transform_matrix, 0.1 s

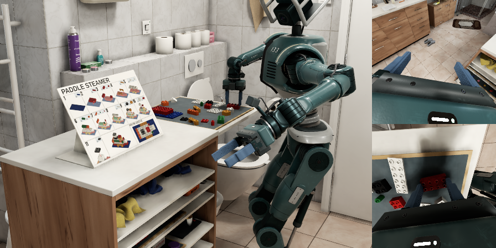R 247 -401 916, 0 -1 -100, -94 33 0, 57. L 355 837 1098, 82 33 -47, 23 -94 -25, 110. Base. Camera 407 1852 1506, 4 -95 -30, -100 -4 0
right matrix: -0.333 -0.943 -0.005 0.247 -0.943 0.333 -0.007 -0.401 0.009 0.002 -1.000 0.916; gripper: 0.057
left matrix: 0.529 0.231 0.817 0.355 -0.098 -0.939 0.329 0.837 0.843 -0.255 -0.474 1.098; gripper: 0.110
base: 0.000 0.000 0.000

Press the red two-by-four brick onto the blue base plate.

right matrix: -0.288 -0.958 -0.003 0.257 -0.958 0.288 -0.008 -0.396 0.008 0.001 -1.000 0.940; gripper: 0.047
left matrix: 0.529 0.231 0.816 0.356 -0.099 -0.939 0.329 0.837 0.843 -0.255 -0.474 1.098
